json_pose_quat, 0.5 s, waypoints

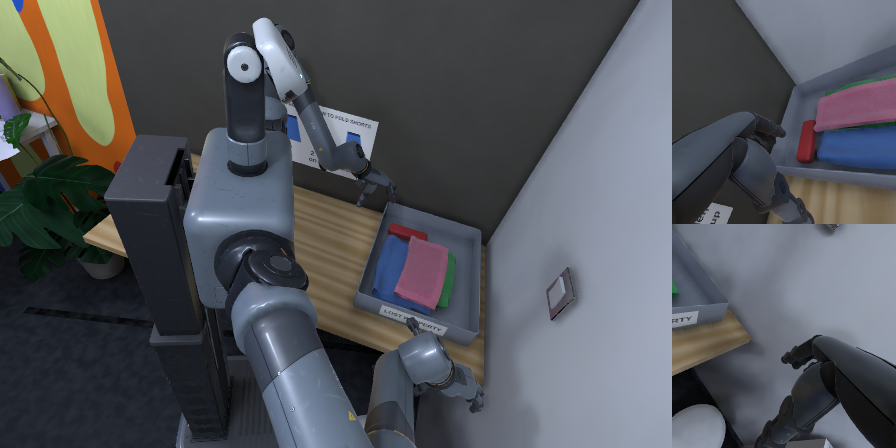R 472 -256 182, 0 0 -100, 100 -8 0, 96, tips 17 -13 122, 29 102 125, 6 107 125, -18 107 121. L 435 365 199, 9 3 -100, -97 -22 -10, 96, tips 17 13 122, 29 -106 124, 6 -107 125, -18 -107 121. Base. Camera 96 -531 954, 17 71 -69, 98 -11 14
{"right": {"position": [0.472, -0.256, 0.182], "rotation": [0.001, 0.735, 0.678, -0.001], "gripper": 0.096, "thumb": [0.017, -0.013, 0.122], "index": [0.029, 0.102, 0.125], "middle": [0.006, 0.107, 0.125], "ring": [-0.018, 0.107, 0.121]}, "left": {"position": [0.435, 0.365, 0.199], "rotation": [0.039, -0.779, 0.625, -0.027], "gripper": 0.096, "thumb": [0.017, 0.013, 0.122], "index": [0.029, -0.106, 0.124], "middle": [0.006, -0.107, 0.125], "ring": [-0.018, -0.107, 0.121]}, "base": [0.000, 0.000, 0.000]}

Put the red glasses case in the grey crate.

{"right": {"position": [0.472, -0.256, 0.181], "index": [0.029, 0.106, 0.123], "ring": [-0.017, 0.107, 0.121]}, "left": {"position": [0.389, 0.364, 0.199], "rotation": [0.047, -0.676, 0.734, -0.037]}}
